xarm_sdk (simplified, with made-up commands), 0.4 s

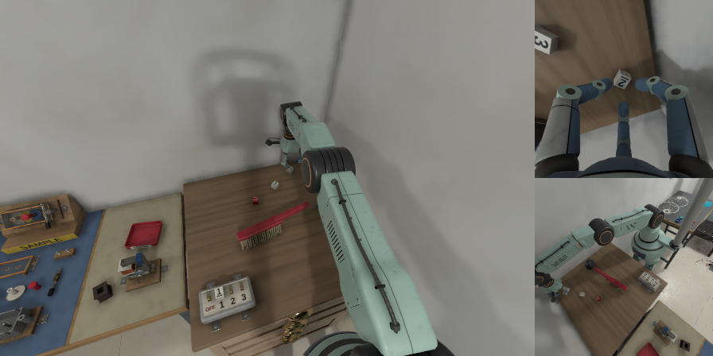R 716 -144 57, 8 -10 -99, 62 -77 13, 39, tips 0 -27 147, 24 14 146, -24 13 146. Base. Camera 47 184 672, 68 -23 -70, -31 -95 0
arm.set_servo_cartesian([715.7, -144.5, 57.3, 172.8, -0.1, 39.0])
arm.set_gripper_position(232)
arm.move_thumb(0.0, -27.4, 146.7)
arm.move_index(23.8, 13.9, 146.1)
arm.move_middle(-23.9, 13.3, 146.3)
base.move(0.0, 0.0, 0.0)

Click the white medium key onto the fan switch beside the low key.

arm.set_servo_cartesian([713.8, -143.9, 41.3, 172.8, -0.2, 38.5])
arm.set_gripper_position(236)
arm.move_thumb(0.0, -27.6, 146.8)
arm.move_index(24.0, 14.2, 146.2)
arm.move_middle(-24.1, 13.6, 146.4)
base.move(-0.2, 0.0, 0.0)
